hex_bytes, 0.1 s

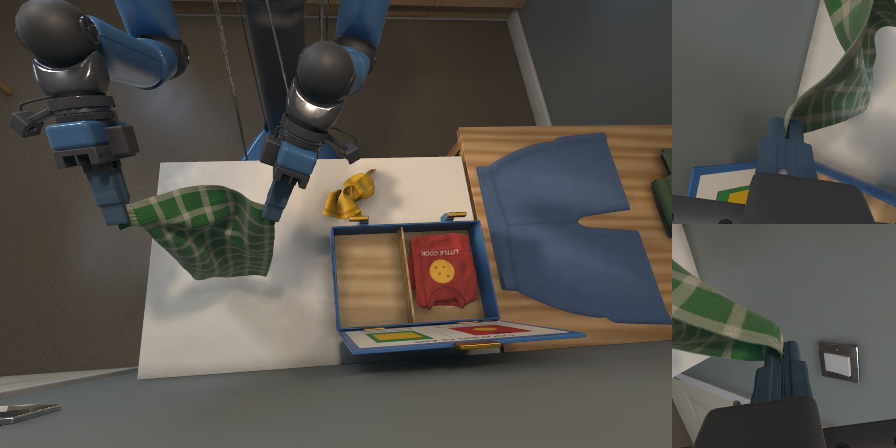R -268 463 160, 16 58 -80, 4 -82 -58, 2. L -65 520 192, -35 69 -63, -11 64 76, 2. Base. Camera 947, 7 95 31, 100 -7 0

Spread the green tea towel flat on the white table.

7FD7DE82581580E803FFF7D97B77E1853783834FFF800800800
